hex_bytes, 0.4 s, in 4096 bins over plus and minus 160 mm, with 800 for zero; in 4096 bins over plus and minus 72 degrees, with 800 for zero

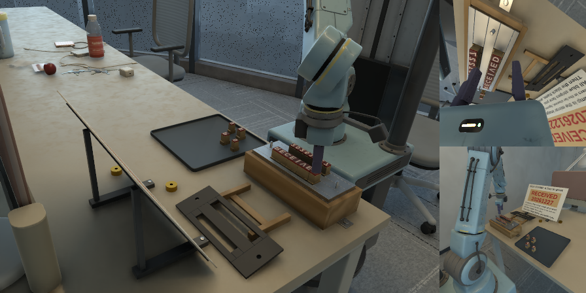R 194 340 552, 9 100 0, -29 3 -96, 58. Camera 1211, 2 49 87, 100 -5 0

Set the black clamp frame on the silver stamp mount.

699BBB88E885853462330
